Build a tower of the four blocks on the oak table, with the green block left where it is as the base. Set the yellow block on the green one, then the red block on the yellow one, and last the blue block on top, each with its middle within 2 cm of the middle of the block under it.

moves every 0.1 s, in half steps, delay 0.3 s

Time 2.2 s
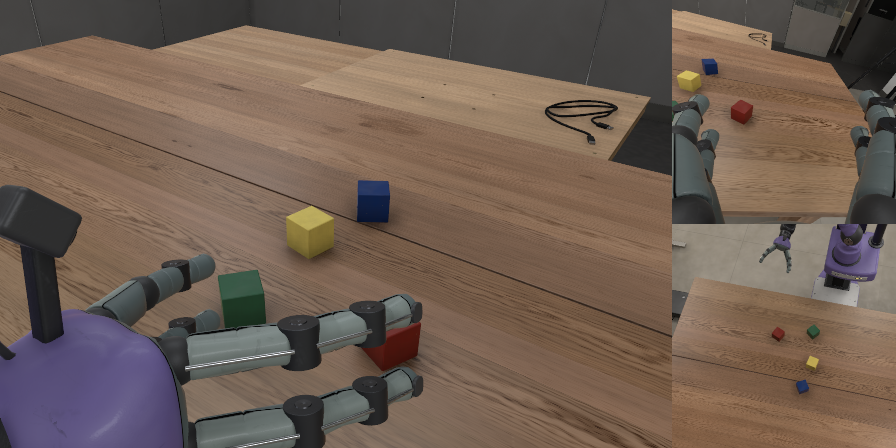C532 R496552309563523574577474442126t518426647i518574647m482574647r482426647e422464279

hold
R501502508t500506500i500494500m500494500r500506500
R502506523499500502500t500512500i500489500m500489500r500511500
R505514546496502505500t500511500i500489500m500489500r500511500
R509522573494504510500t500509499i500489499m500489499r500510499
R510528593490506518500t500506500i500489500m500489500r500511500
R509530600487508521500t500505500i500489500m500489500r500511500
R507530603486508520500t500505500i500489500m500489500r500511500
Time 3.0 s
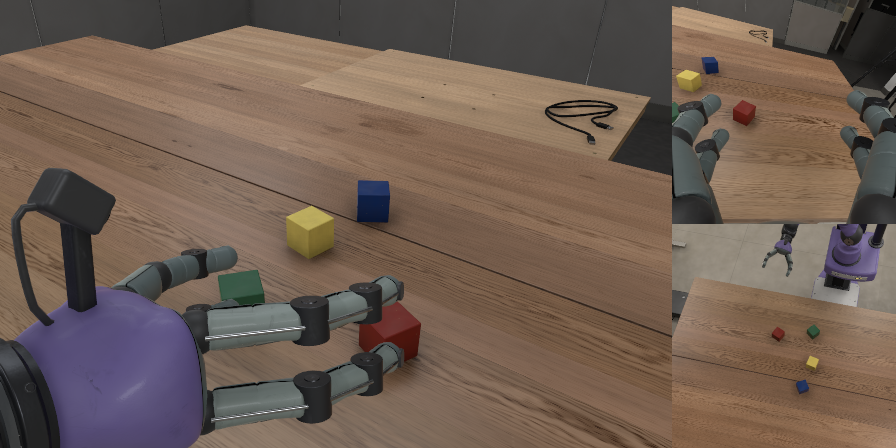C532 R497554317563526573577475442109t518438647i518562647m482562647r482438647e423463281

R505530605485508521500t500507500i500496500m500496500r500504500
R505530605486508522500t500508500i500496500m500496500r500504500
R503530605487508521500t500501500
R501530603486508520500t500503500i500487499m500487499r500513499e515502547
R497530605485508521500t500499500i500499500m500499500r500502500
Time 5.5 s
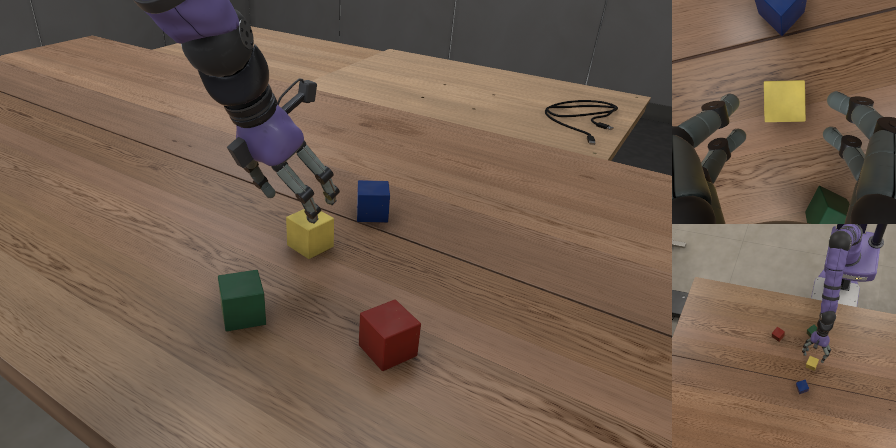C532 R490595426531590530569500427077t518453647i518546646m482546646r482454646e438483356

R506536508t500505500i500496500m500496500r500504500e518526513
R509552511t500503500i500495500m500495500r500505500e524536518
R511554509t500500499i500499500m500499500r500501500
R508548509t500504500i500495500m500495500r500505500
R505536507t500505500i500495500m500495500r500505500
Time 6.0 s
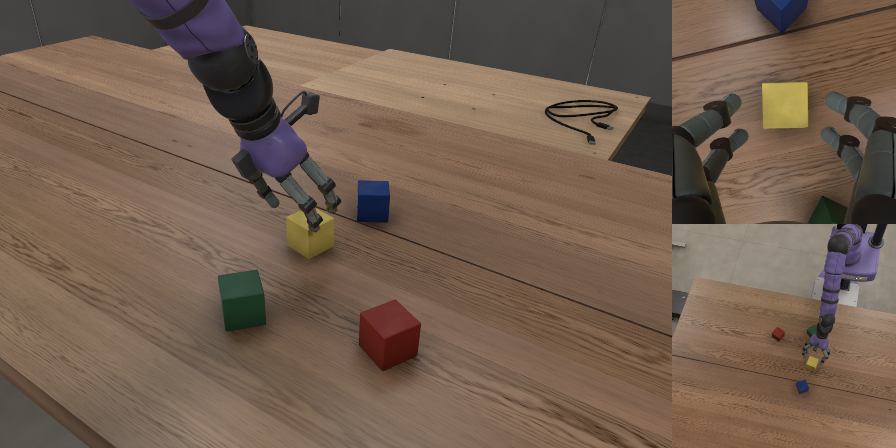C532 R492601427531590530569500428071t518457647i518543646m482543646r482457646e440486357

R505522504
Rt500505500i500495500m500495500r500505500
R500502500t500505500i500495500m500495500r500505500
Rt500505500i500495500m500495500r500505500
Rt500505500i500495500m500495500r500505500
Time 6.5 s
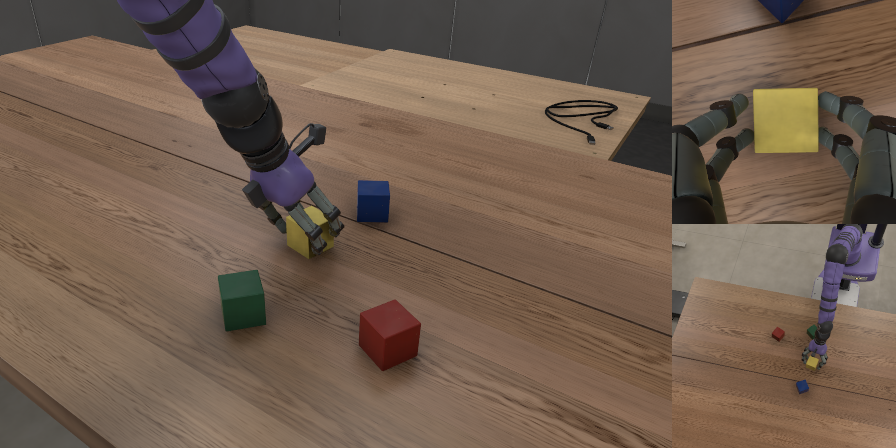C532 R493612429531590530569500428060t518461647i518537646m482537646r482463646e444494363

Rt500505500i500495500m500495500r500505500
Rt500505500i500500501m500501500r500500501
R498498499t500506498i500490498m500490498r500509498
R500490497t500513496i500479494m500480494r500520494
R500480497t500518494i500470490m500470490r500528490
R493464486500502500500i500472491m500472491r500527491
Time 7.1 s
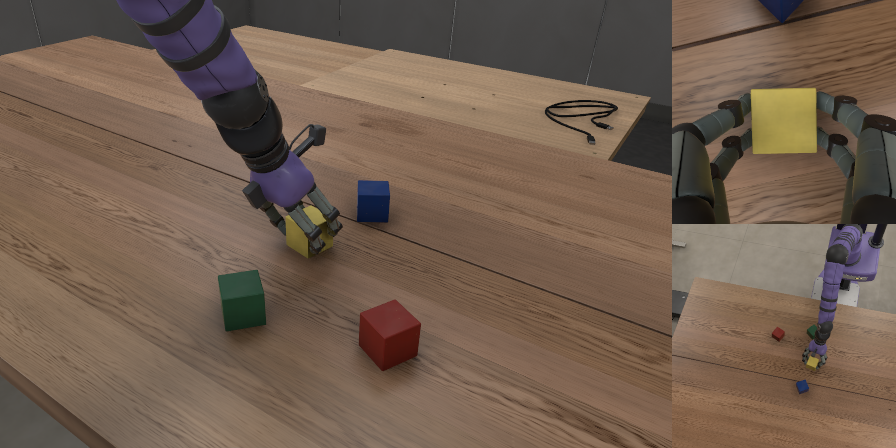C532 R493612429531590530569500428048t518468647i518533647m482532647r482468647e444494363

R485450471500506500500
R475444450500516500500m500473492
R465446430500526500500
R457452418500532500500
R455460411500534500500
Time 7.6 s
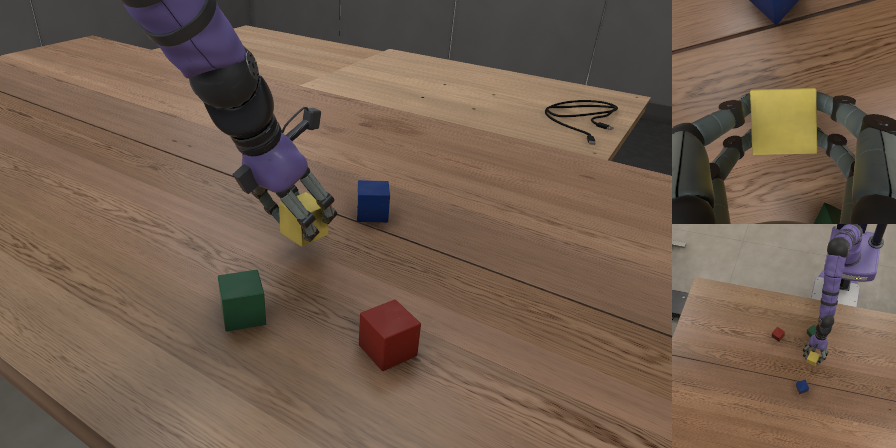C532 R491603424532590529566500425045t518470646i518531646m482531646r482470646e441488359

R456470410497532500500e418452488
R456474410497532500500
R461488422500528500500
R469504437499522502500
R480516462497514500500
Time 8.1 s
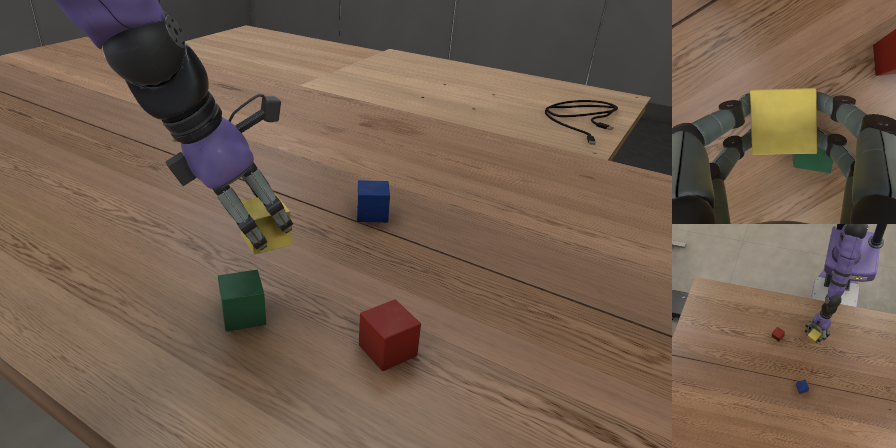C532 R481593403539590519544500410045t518470646i518531646m482531646r482470646e420471354

R493518484
R497514497
hold
R498498499500502500500
R500498500
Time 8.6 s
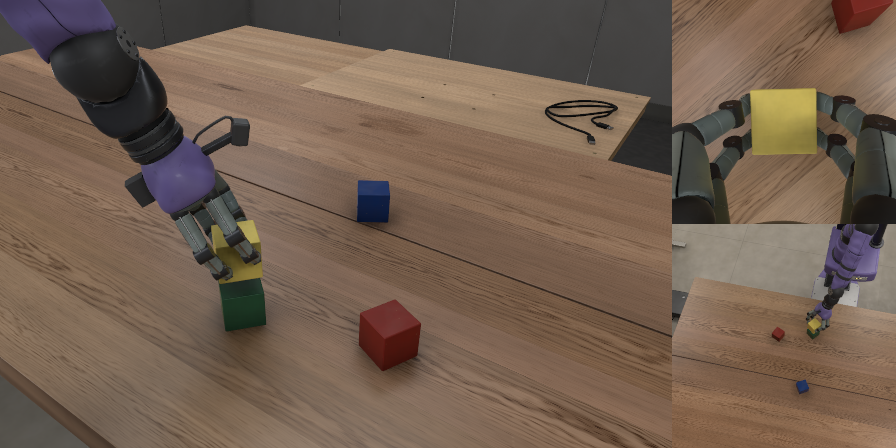C532 R474594389542590512528500404045t518470646i518531646m482531646r482470646e409468355

hold
R499508502
R499518502
R502520501
R502516501t500515496i500477493m500477493r500523493
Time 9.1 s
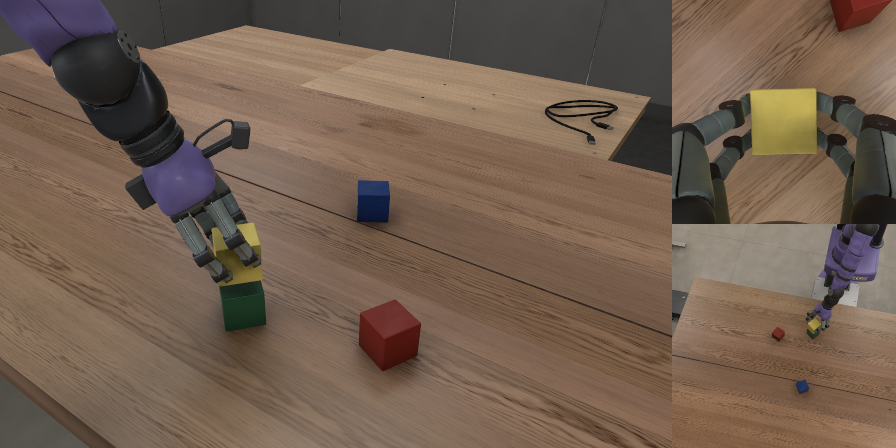C532 R474595389542590512527500404045t518470646i518531646m482531646r482470646e409469356

R500510500t500506499i500490498m500490498r500510498
Rt500499500i500501500m500500501r500499500
Rt500499500m500501500
Rt500499500i500502500m500502500r500499500
Rt500498500i500502500r500499500
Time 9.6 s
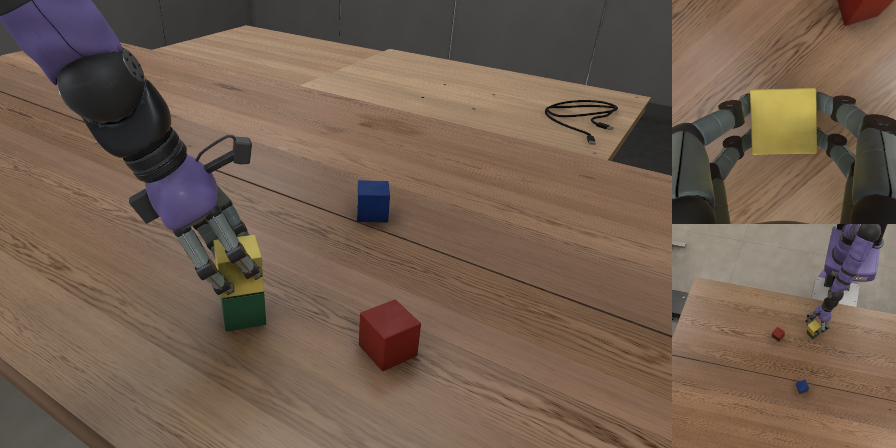C532 R474599389542590512527500404046t518469646i518531646m482531646r482469646e409472361

Rt500497500i500503500m500503500r500497500
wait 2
Rt500499500r500498500
Ri500501500
Rt500499500
Rm500501500
hold
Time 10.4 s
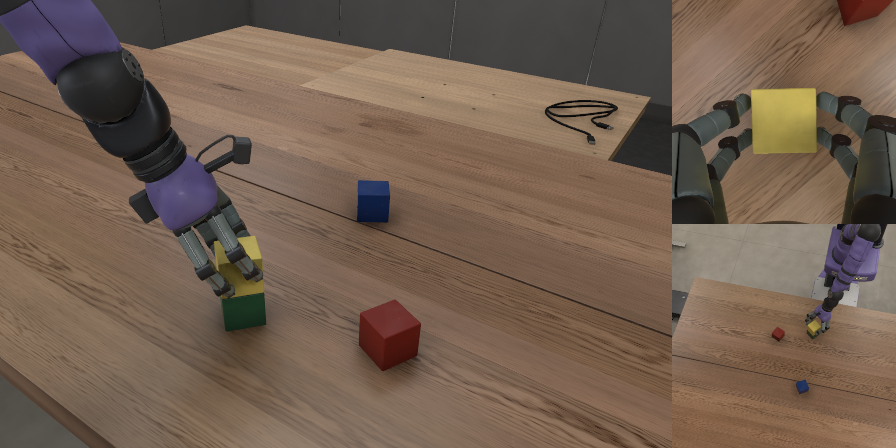C532 R474599389542590512527500404056t518464646i518536646m482536646r482464646e409472361

hold
R498492499t500495500i500505500m500505500r500495500
R496480499t500490500i500510500m500510500r500490500
R493464496i500510500m500510500r500490500
R494450495t500494500
R508444488500496500500
R527448481500492500500
R555466473499490502500
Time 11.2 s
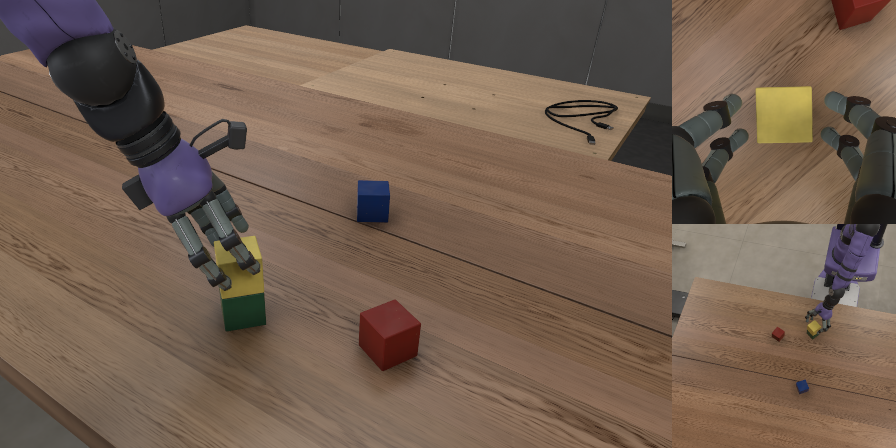C532 R473593389542590512527500404074t518455646i518545647m482545647r482455646e409469356

R578486467500486503500
R592504463502484501500
R598514462500482500500
R599524464499482502500
R598528462502484501500
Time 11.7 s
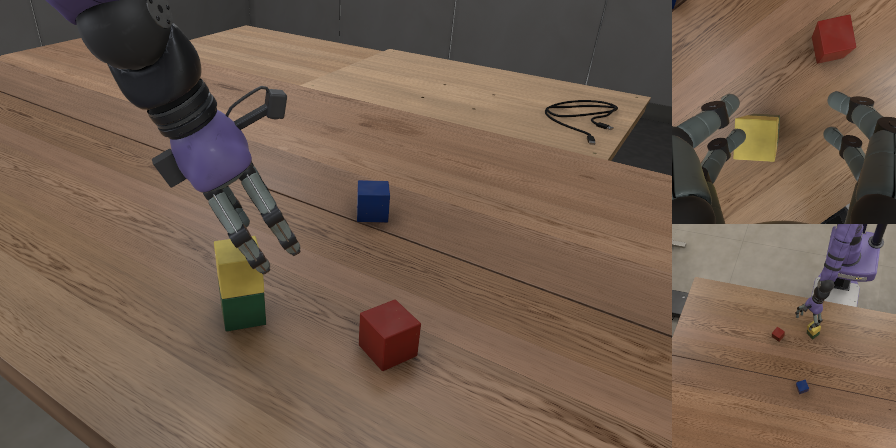C532 R487584382540590516536500407077t518454646i518546646m482547646r482454646e419463339

R584532469502486501500
R566534478500488500500
R542532488501492498500
R520524496
R506512500
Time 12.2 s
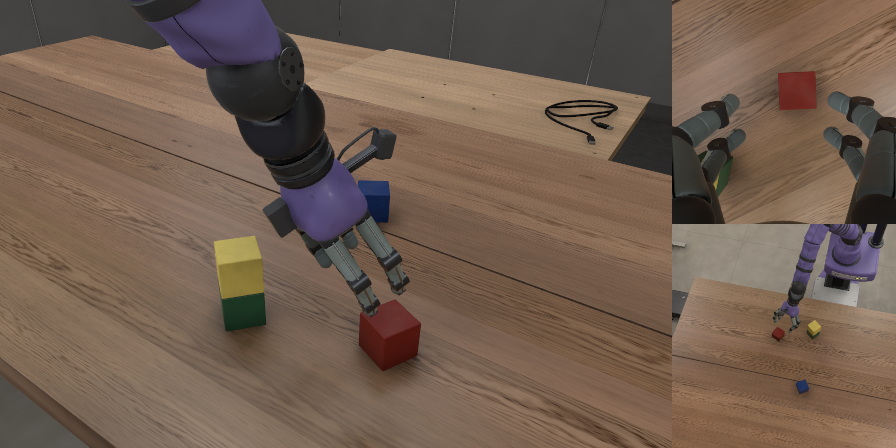C532 R512592374536591521550500414077t518454646i518546646m482547646r482454646e444472326

hold
hold
hold
R500510500t500502500i500498500m500498500r500502500
R503522503t500505500i500494500m500494500r500507500
R507540504t500503500i500498500m500498500r500503500
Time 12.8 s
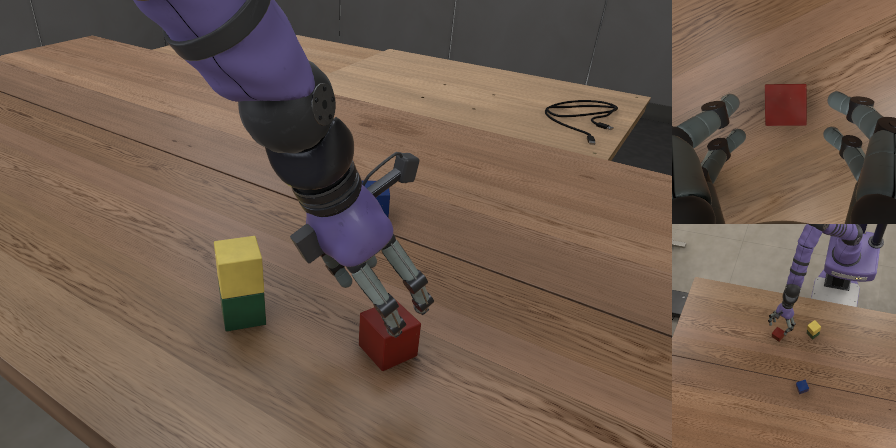C532 R516596373536591522553500415077t518454646i518546646m482547646r482454646e450477324

R510552506t500505500i500495500m500495500r500505500
R510552506t500502500i500496500m500496500r500504500
R507542504t500508499i500488499m500488499r500512499
R504528501t500504500i500496500m500496500r500504500
R503518503t500505500i500495500m500495500r500505500
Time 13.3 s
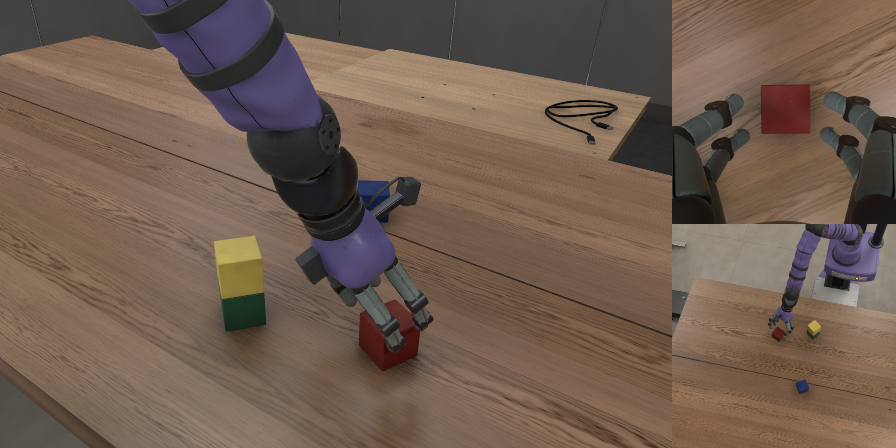C532 R517604374536591522553500415069t518458646i518543646m482543646r482458646e454482328

Rt500504501i500496501m500496501r500504501
Rt500504500
Rt500505500i500495500m500495500r500505500
Rt500505500i500499500m500499500r500501500
Rt500501500i500499499m500499499
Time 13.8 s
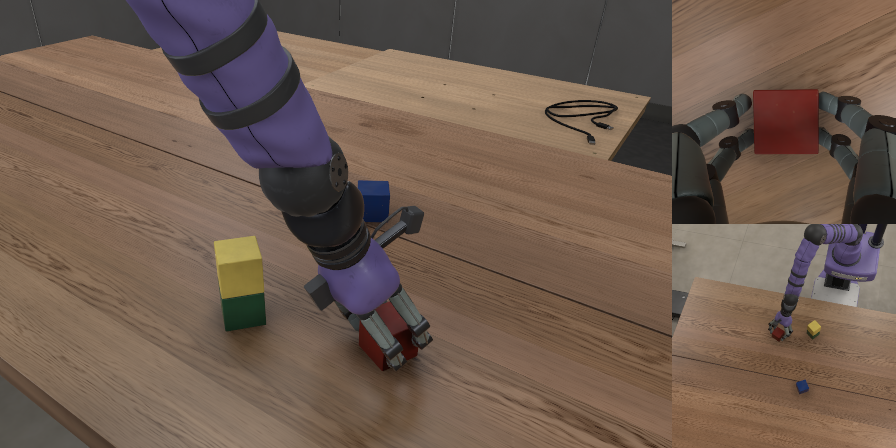C532 R519612375536591522552500415055t518464646i518535646m482535646r482466646e457487333

R498490499t500507498i500488497m500488497r500512497
R498476499t500513497i500477494m500477494r500522494
R497454500500502500500t500519494i500471491m500471491r500529490
R493436502500504500500r500528491
R478420507500508500500i500474492m500474492e454450487
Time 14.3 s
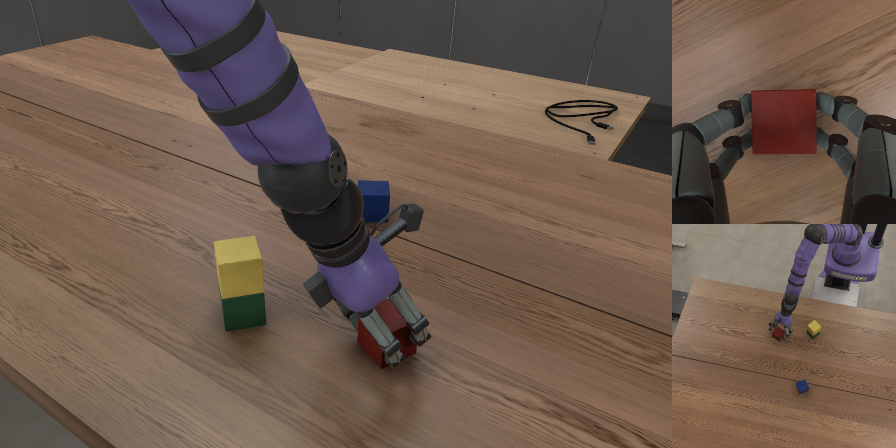C532 R519611374536591522552500415048t518469646i518532646m482532646r482469647e456487332

R460412513499512502500t500518495e440444493
R439420522499514502500i500473492m500473492e429444503
R427436524500516500500e423448516
R413452531500516500500
R405464532500516500500
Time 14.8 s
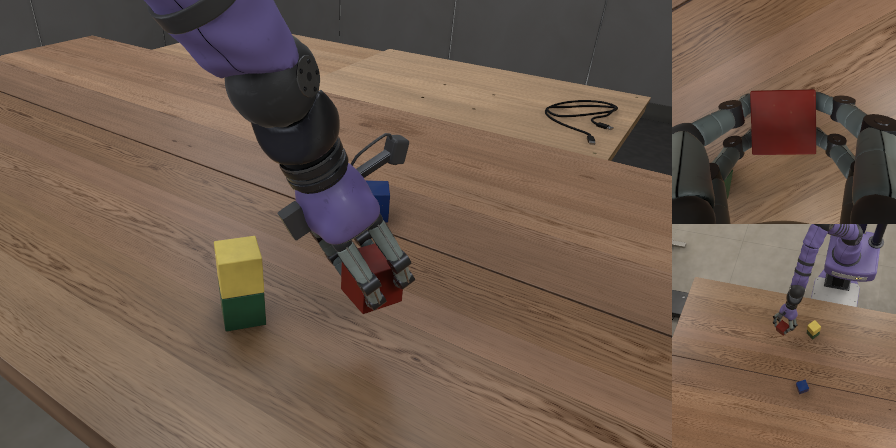C532 R512590377537591519546500411045t518470646i518530646m482530646r482470646e446475328

R403476533500514500500
R405484532499514502500
R417492526499512502500
R434498522500510500500
R459508515500506500500
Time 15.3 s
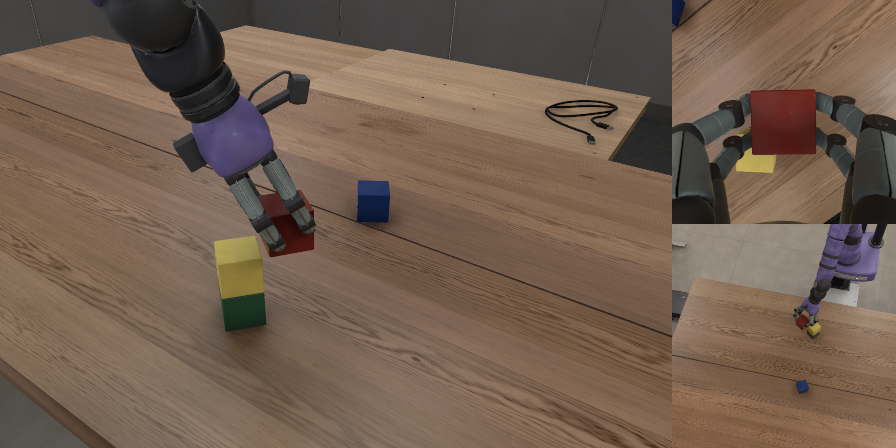C532 R487580385540591514533500405045t518470646i518530646m482530646r482470646e424463334

R480514504
R493510502
R497504503
R499500502500500500500
hold
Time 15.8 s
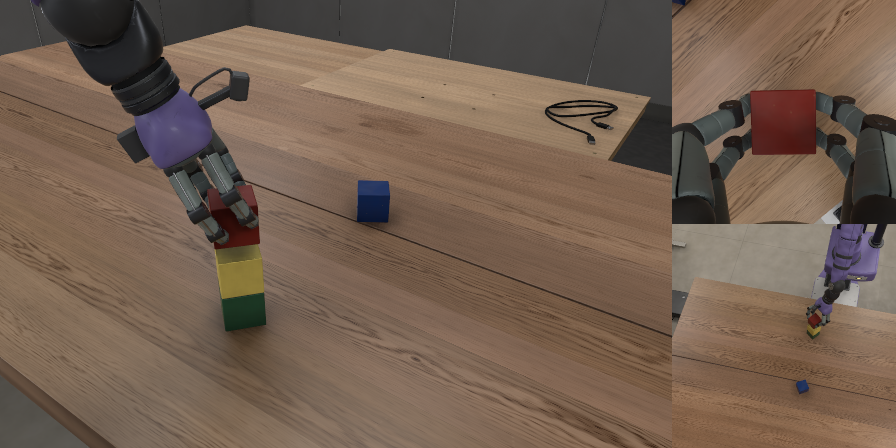C532 R474581388540591511526500404045t518470646i518530646m482530646r482470646e415462338

R500500500
R501508498
R503518500
R503520500
R501516498t500514496i500480494m500480494r500521494
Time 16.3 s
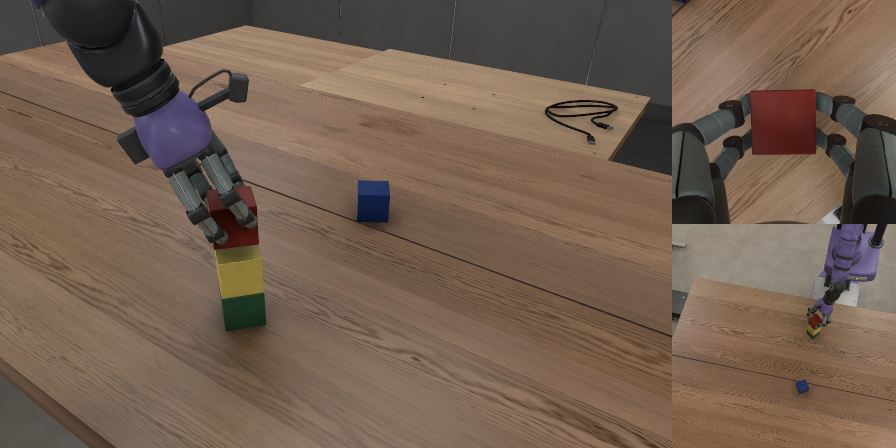C532 R474582389540591511527500404045t518470646i518530646m482530646r482470646e415462339

Rt500505499i500493499m500493499r500507499
R500502500t500499500i500501500m500501500r500499500
Rt500499500i500501500m500501500r500499500
Rt500498500i500501500m500501500r500498500
Rt500498500i500502500m500502500r500498500
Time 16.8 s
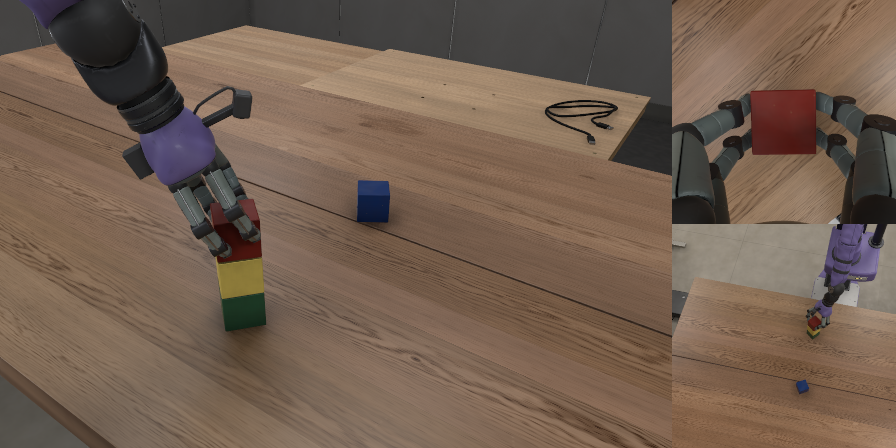C532 R474586389540591511527500404046t518469646i518531646m482531646r482469646e417464342

Rt500497500i500503500m500503500r500497500
hold
Rr500498500
hold
Rt500499500i500501500m500501500r500499500
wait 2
R498492499t500495500i500506500m500506500r500494500
R496482499t500489500i500511500m500511500r500489500
R491464498
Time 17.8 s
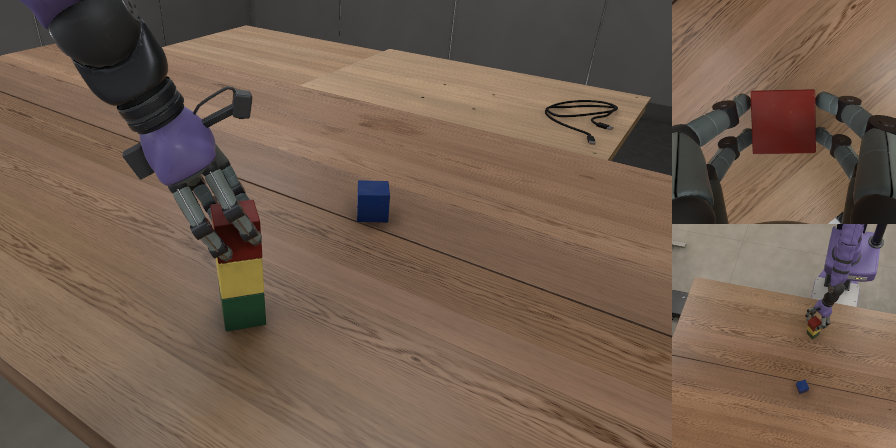C532 R474586389540591511526500404056t518464646i518536646m482536646r482464646e417464342

R492450501t500494500
R499442510500494500500
R509444523501488498500
R523462538501478498500
R537482550501470498500
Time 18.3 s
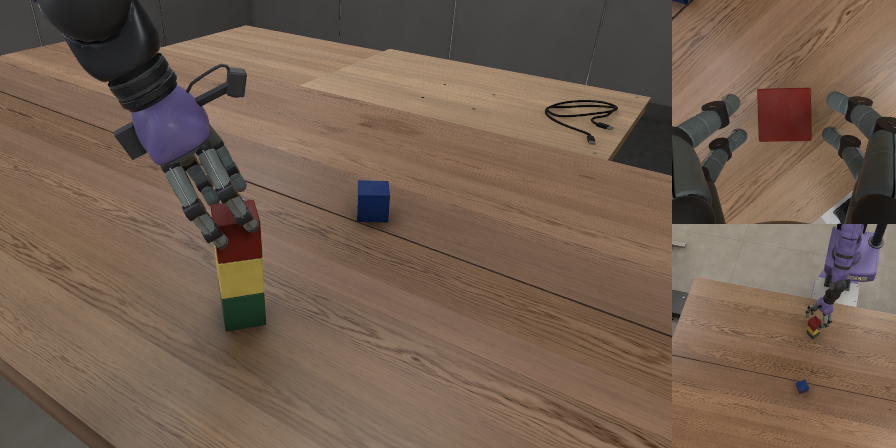C532 R473579389540591511526500404076t518454646i518546646m482546646r482454647e414461337

R545498555504468498500
R549510557504466498500
R549516557504462498500
R549520557504462498500
R548522554503464497500
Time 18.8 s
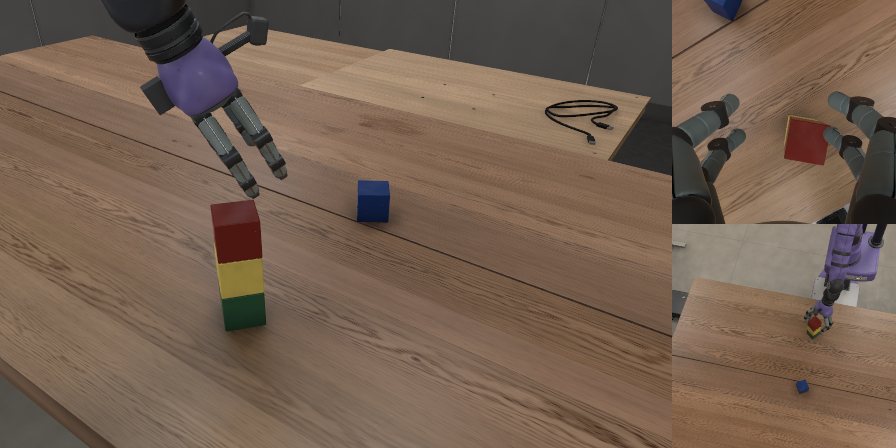C532 R480570400538590521547501412077t518453646i518547646m482546646r482454646e420462334

R548524554504464495500
R545526555505464497500
R545526555504464498500
R547526556504462498500
R547528556504462498500
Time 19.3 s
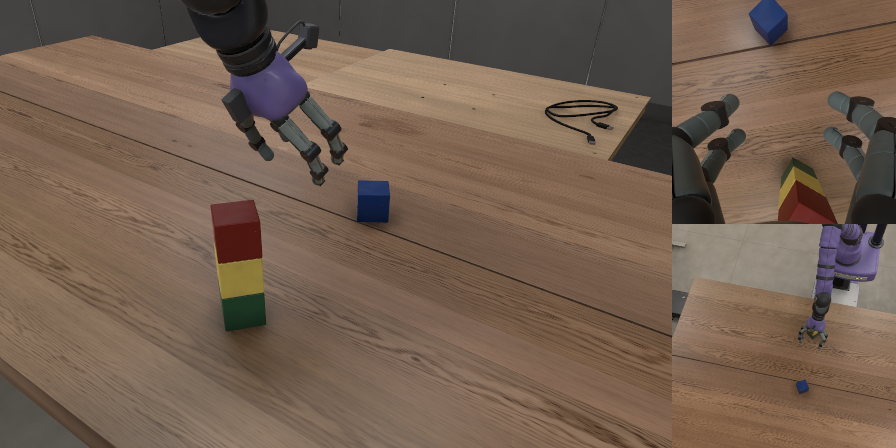C532 R493576417530589535575501434077t518453646i518547646m482547646r482454646e440473336

R547528553505464497500
R547528553505464497500
R545530555505464497500
R545532555503466497500
R539534549503470497500
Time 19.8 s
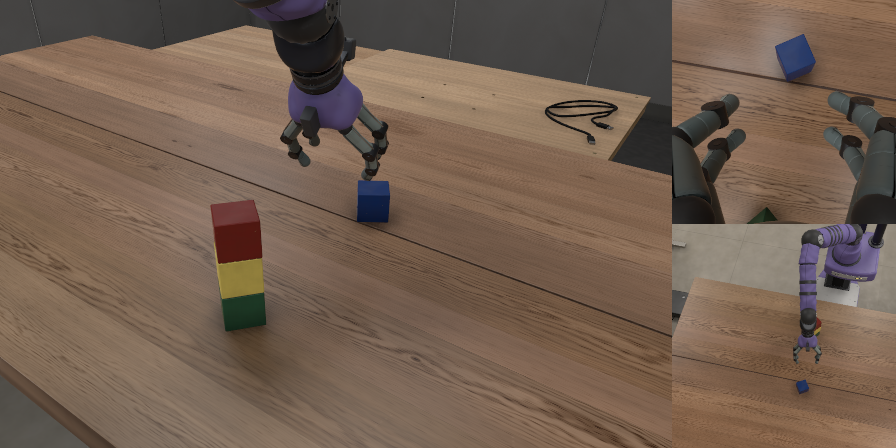C532 R505583431518587546592502461077t518453646i518547646m482547646r482454646e463496335

R530534542504474498500
R519530527
R510524513501496498500
R503508505
hold
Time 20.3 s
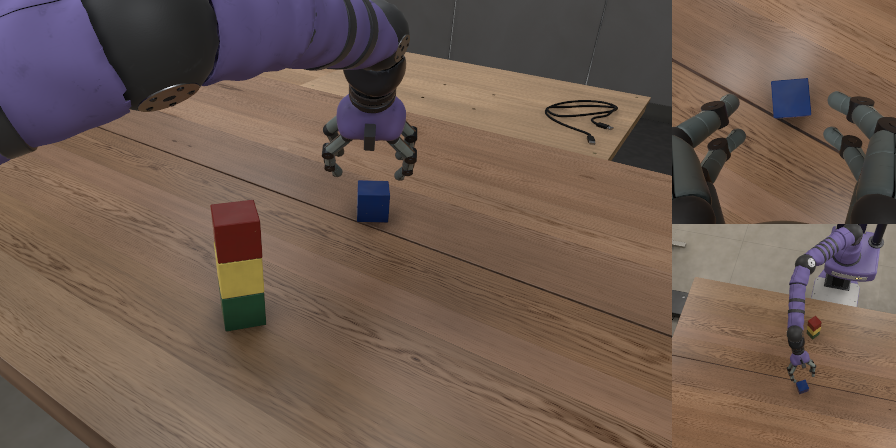C532 R517593447502585552600501494077t518453646i518547646m482547646r482454646e471524345

R499500502
R499500502
R497500503t500502500i500498500m500498500r500502500
R499508504t500505500i500494500m500494500r500506500
R502520507500498500500t500503500i500497500m500497500r500502500
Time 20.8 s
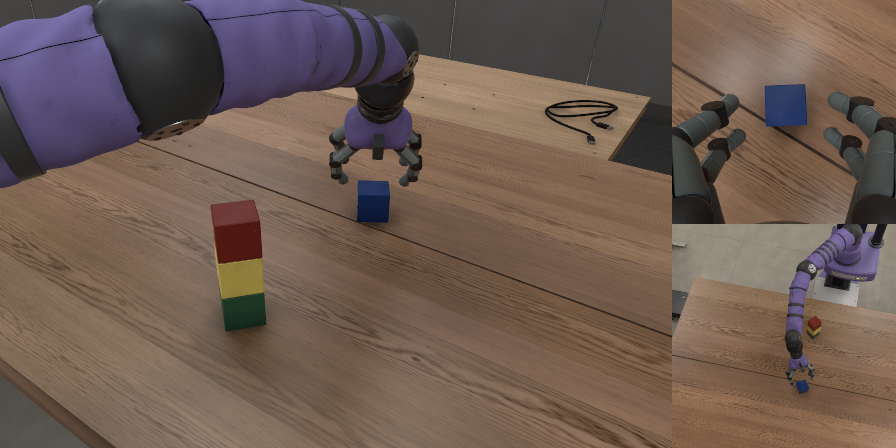C532 R518596448502585552600500496077t518453646i518547646m482547646r482454646e471529348

R504538511t500503500i500496500m500496500r500504500
R502552513t500509499i500488499m500488499r500512499
R501552511t500504500i500496500m500496500r500504500
R502542510t500506500i500492500m500492500r500508500
R502528507t500501501i500499501m500499501r500501501
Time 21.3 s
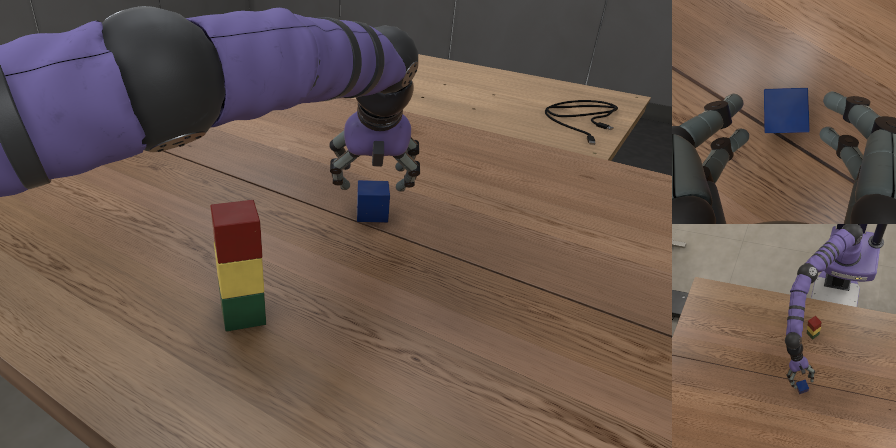C532 R518601450501585553600500497070t518457646i518543646m482543646r482457646e470533351

R502518504t500504500i500495500m500495500r500505500
Rt500505500i500495500m500495500r500505500
R500500500r500505500
Rt500505500i500495500m500499500r500501500
Ri500494499m500494499r500506499
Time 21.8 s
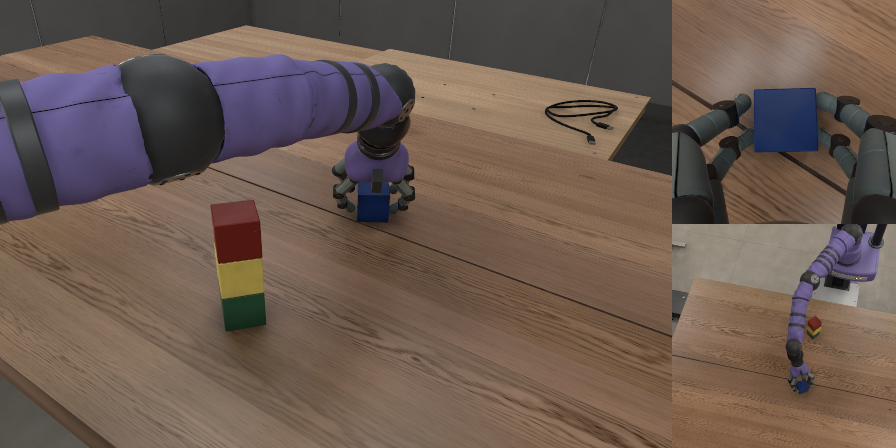C532 R519611453501585552600500497055t518464646i518535647m482535647r482465647e469542355

Rt500510498i500483496m500483496r500517496
R498488499t500517495i500474492m500473492r500527492
R497476495t500519494i500473491m500473491r500528491e501470493
R490456484501502498500e511444472
R479442472500508500500
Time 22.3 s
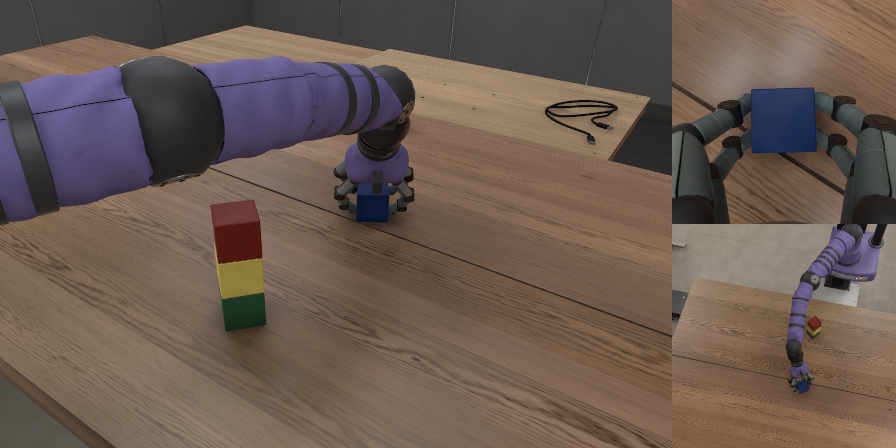C532 R519612453501585553600500497047t518468647i518531646m482531646r482469647e469542355

R471438454500520500500
R462440446500530500500
R457446442499536502500
R456450441499538502500
R453452439499538502500
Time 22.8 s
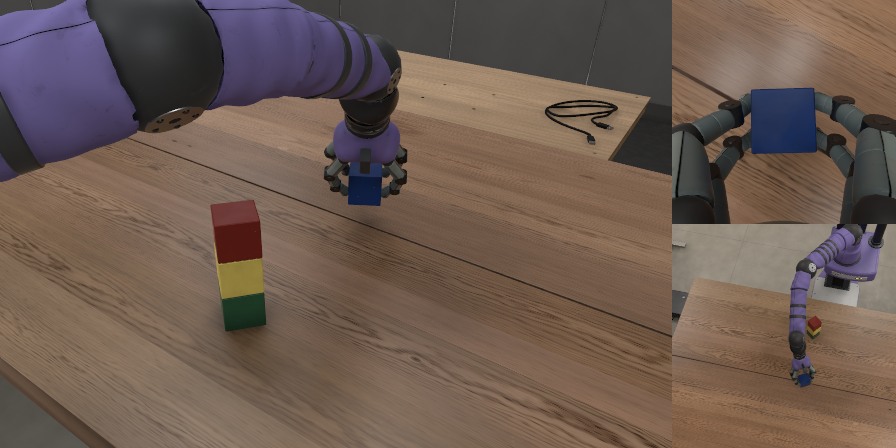C532 R515601449504585553600500492045t518469646i518530646m482530646r482469646e471523345

R453454439499538502500e419384499
R453456439499538502500e408394509
R451456440500538500500e402408511
R453456439500536500500e400422509
R453456441499536502500
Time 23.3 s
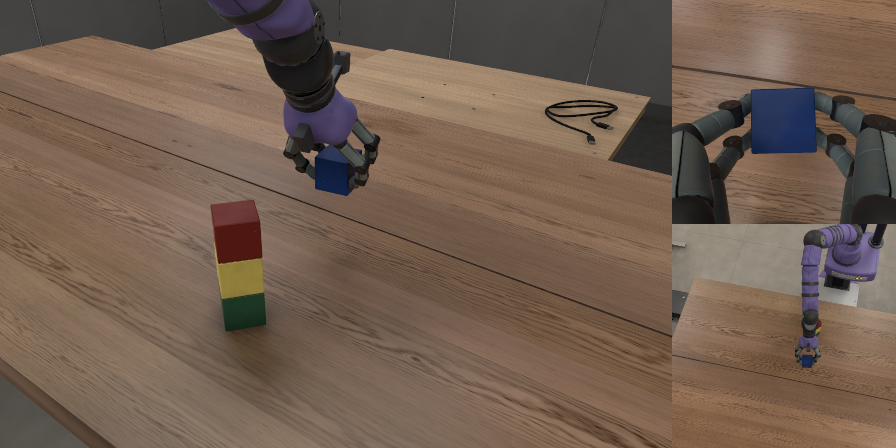C532 R504587432522585548591500458045t518469646i518530646m482530646r482469646e456489337

R454456440497538500500
R454458440497538500500
R454460440499538502500
R454464437499538502500
R453468439497536500500
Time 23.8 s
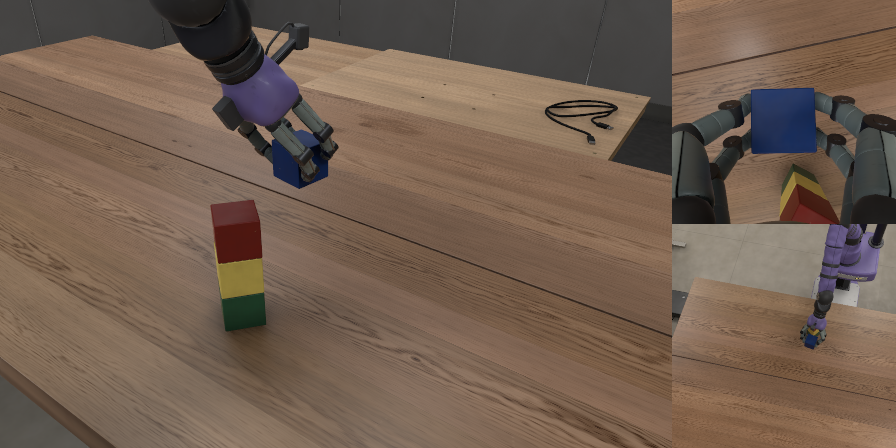C532 R492575414538585538570501429045t518469646i518530646m482530646r482469646e428467339

R454476440497536500500
R460494448497530500500
R470510458498520499500
R483520477498510499500
R492522494499504502500
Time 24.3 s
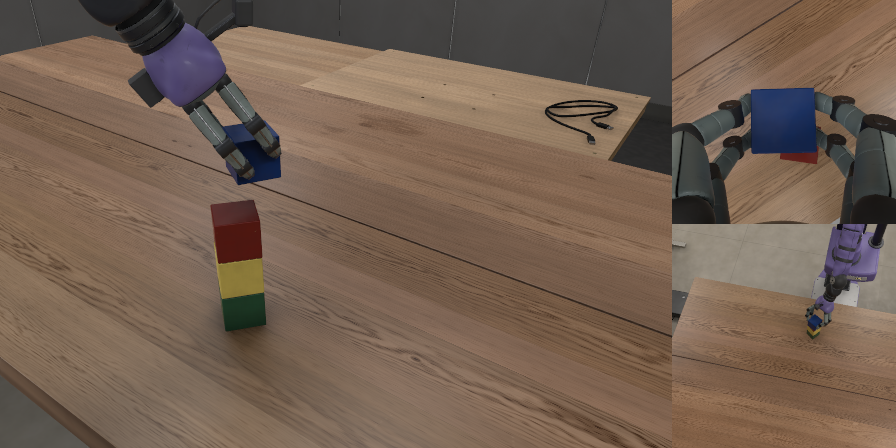C532 R478565395549585520537501407045t518469646i518530646m482530646r482469646e408458332

R499514502
R499504502
hold
hold
hold
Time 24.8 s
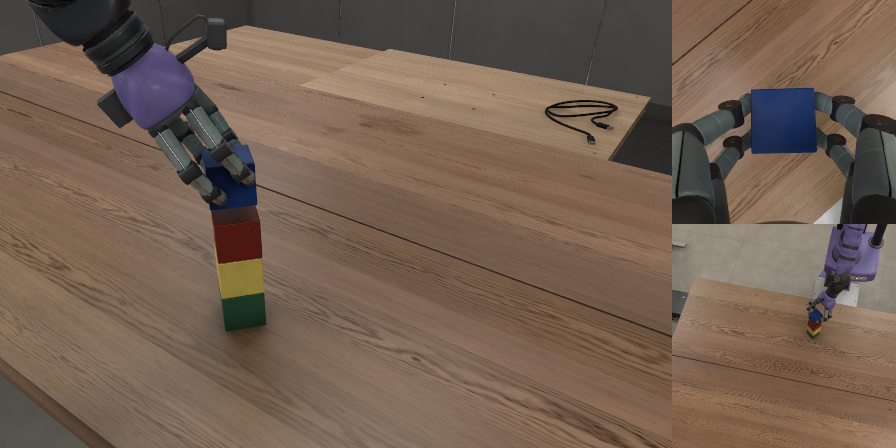C532 R474569389550585515527500404045t518469646i518530646m482530646r482469646e405457332

hold
hold
R504498495
hold
hold
hold
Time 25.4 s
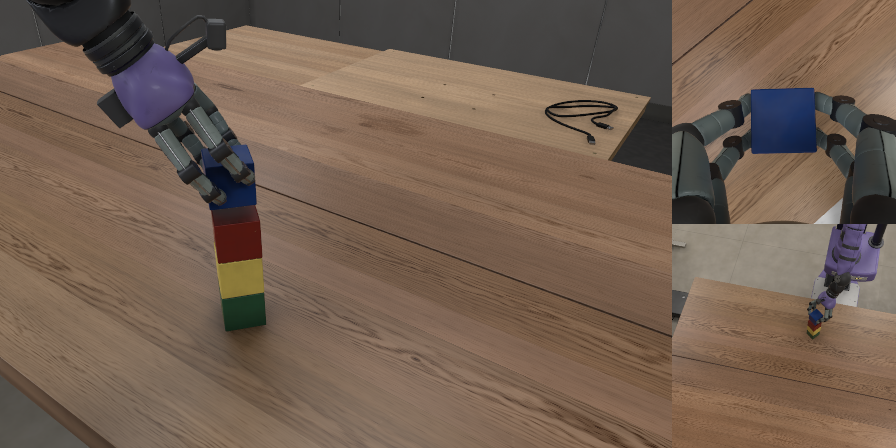C532 R474569389550585515528500404045t518469646i518530646m482530646r482469646e405457333

R499506502500504500500
R499512504500506500500
R500516506
R500516503500502500500
R500512500
